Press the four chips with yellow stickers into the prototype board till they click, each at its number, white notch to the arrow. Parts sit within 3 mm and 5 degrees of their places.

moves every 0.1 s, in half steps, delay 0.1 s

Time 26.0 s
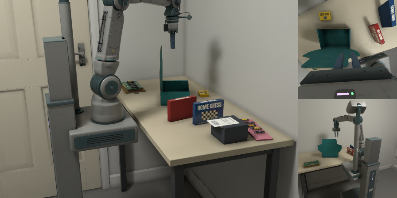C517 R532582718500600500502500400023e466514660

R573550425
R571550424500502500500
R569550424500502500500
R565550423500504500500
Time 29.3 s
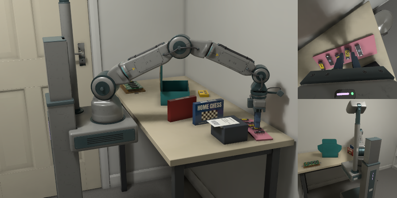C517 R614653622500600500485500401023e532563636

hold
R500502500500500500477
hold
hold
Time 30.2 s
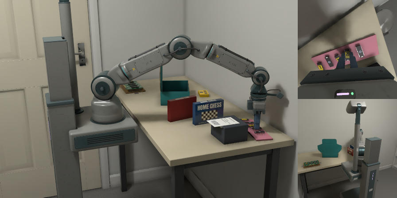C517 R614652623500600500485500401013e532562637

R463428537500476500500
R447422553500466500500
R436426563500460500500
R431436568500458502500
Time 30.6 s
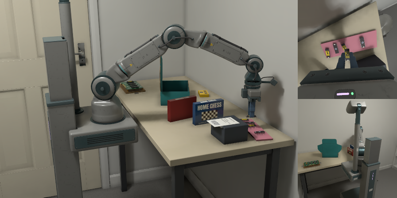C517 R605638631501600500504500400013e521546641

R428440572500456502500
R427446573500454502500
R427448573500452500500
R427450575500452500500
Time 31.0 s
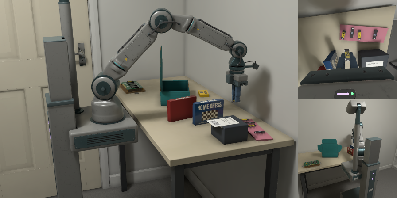C517 R591626646500600500536499407013e507531646

R426450573500452502500
R425450575501454502500
R425450575501454502500
R425450575500452502500
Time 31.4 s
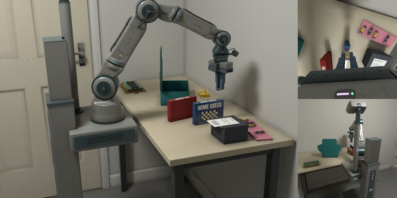C517 R575615662500600500565500424013e492522649

R427450575500452500500
R429450576500452500500
R429448574500454502500
R431446574500454502500
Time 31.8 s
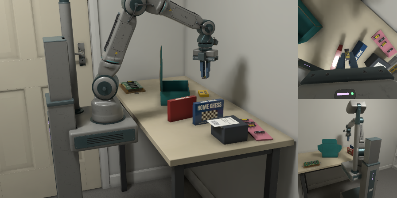C517 R560605677501600500587499451013e479516652

R431444574500452502500
R431442574500452500500
R433444575500452500500
R433444577502452500500
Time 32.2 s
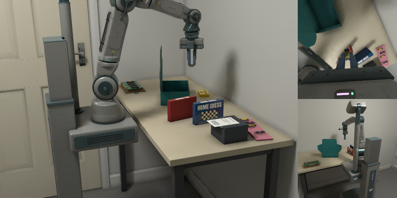C517 R546593693501600500599499483013e468514654

R433444577501450502500
R431446574500450502500
R429450576500450500500
R427456577500450500500
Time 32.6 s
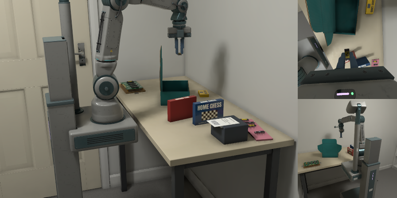C517 R532582709500600500598500519013e461512655

R423462576500448500500
R420472578500448502500
R418484578500448500500
R420500580500450500500
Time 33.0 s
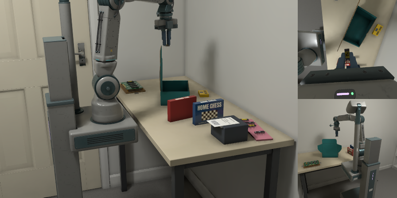C517 R515574725500600500585500553013e459512657

R424516581500450500500
R431534583501450502500
R437550584501450502500
R444560581500452500500
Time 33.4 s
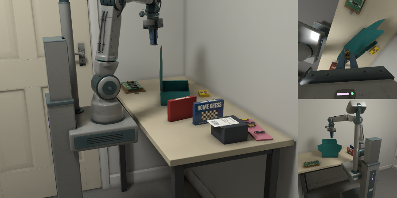C517 R500579742500600500560500580013e464514663

R450566581500456500500
R455572578502456500500e555526554
R458576576502458500500
R460578575502458500500
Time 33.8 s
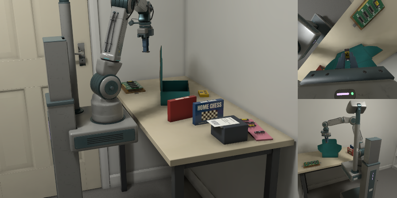C517 R490593758500600500531500595013e475519674

R460580575500460500500
R463582571500462500500
R465586570502462500500
R468588567502464500500
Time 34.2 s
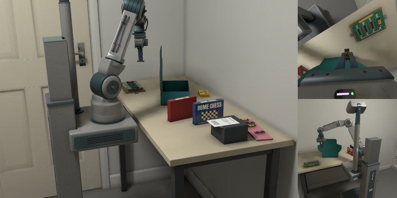C517 R482610773500600499503501600013e483529690

R469592563502466500500
R473596555500470500500
R477598548500474498500
R483596537502480499500
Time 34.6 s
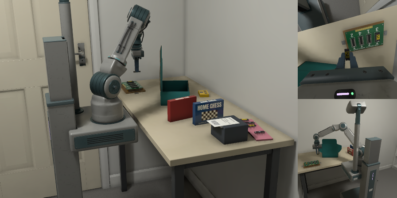C517 R475630786500600499479501598013e487541706

R486588525502486500500
R493564513500492500500
R499540506
R500516500
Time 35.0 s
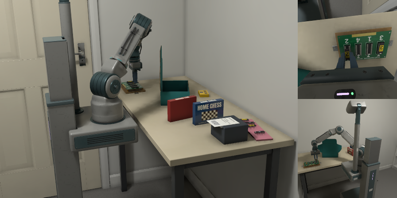C517 R473646791500600499471501596013e488549713

R500504498
hold
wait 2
R498502500
R498504501
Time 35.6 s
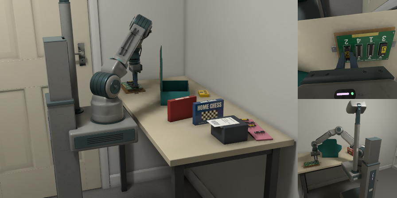C517 R473647790500600500471500596013e488549713

R496508499
R496510499
R496514499502498500500
R500516500
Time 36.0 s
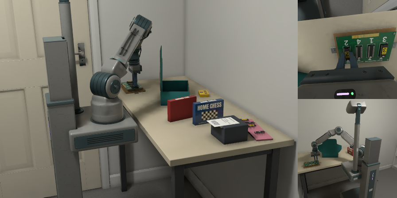C517 R472649790500600500471501596013e488550713

R500518500
R500522500
hold
R500516500
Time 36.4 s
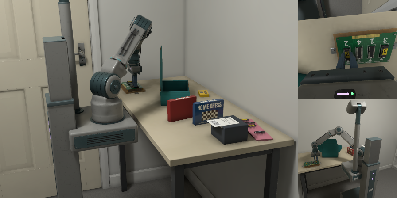C517 R472649790500600501470499595013e488550713

R500506500
R500498500
R500496500
R500494500
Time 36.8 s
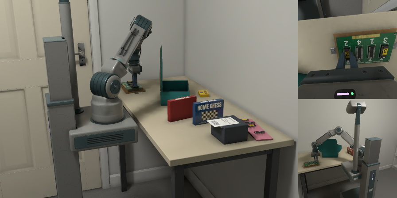C517 R472649790500600500470500595013e488550713

hold
hold
R500494500500500500510
hold
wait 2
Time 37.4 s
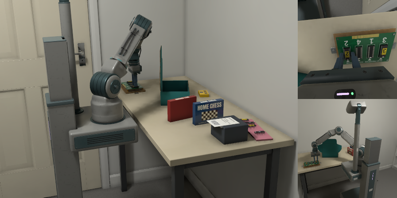C517 R472649790500600500470500595023e488549713

R500494500
R500480498
R504454493500504500500
R510426484500508500500
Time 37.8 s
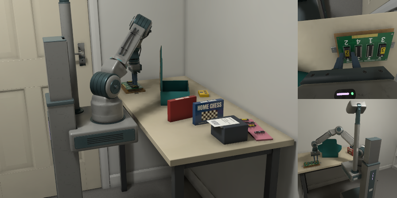C517 R472644790500600500471500596023e487547711

R515408473500512500500
R521402462500516500500
R525402453500520500500
R529404445498524500500
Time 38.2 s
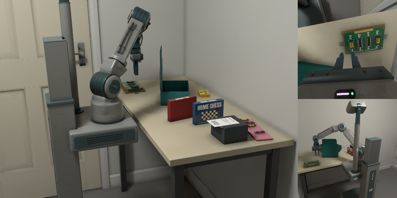C517 R477625783500600501482499598023e486536699

R532408440498526501500
R535412438500528502500
R538414435500528500500
R536416432498530500500
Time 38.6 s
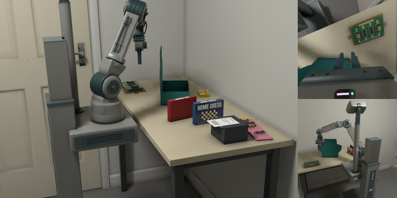C517 R484606770500600501501499600023e481525684

R537420431498530500500
R541422429500532500500
R545424428500532500500
R548426427500534500500
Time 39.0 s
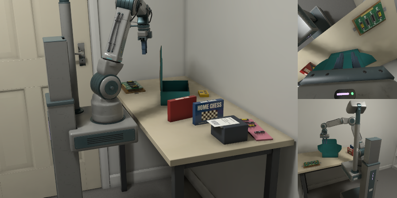C517 R492589756500600501523499597023e473517670

R552434426498536500500
R555438424498538500500
R563450424500540502500
R571462422500544500500
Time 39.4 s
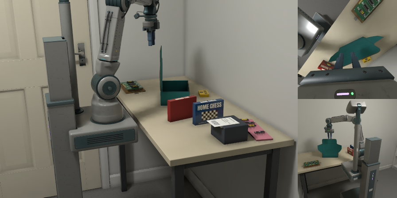C517 R504576740500600501549500587023e464514661

R578480422500546500500
R583500427498546500500
R586518430498546500500
R586528432500546500500
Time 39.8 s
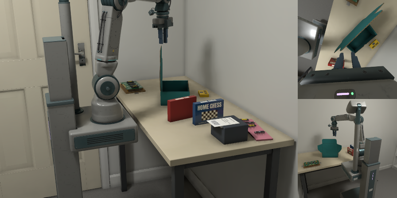C517 R521575725500600500574500567023e463513657

R582532429500546500500
R578536428500546500500
R578542430500548500500
R572546428500548500500
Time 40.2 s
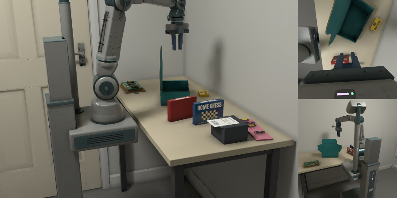C517 R537583710500600500592500538023e468514656

R571550426500548500500
R571550426499546498500
R571548426499548498500
R571546426500548500500
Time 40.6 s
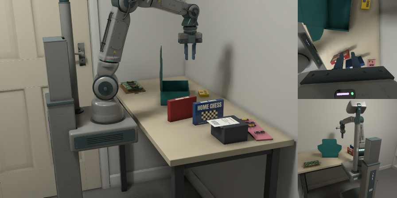C517 R552593695500600500600500505023e476516654

R571546426500548500500
R573546425500548498500
R571548426500546498500
R569550426500546500500
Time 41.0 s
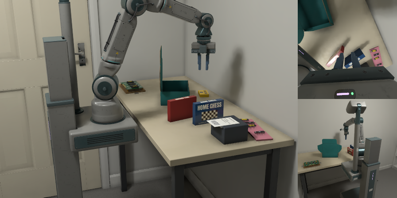C517 R567603679500600500596500471023e486519651

R569550426500546500500e560528481
R568552428500544500500e558532479
R567552425500544498500e560534481
R566556427499544498500e559538483
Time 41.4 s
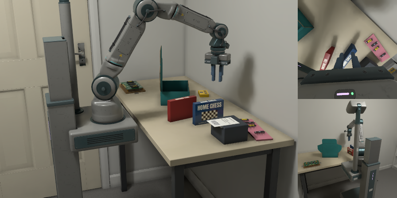C517 R581614664500600501581501441023e499526648

R564556427498542500500e559542483
R564558427500540500500
R566558429500540498500
R563560431500540498500
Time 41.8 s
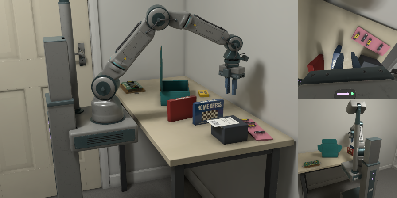C517 R594626649500600500560500420023e512536644

R561564430500540500500
R559568430500538500500
R553570440500534498500
R544570453499528498500
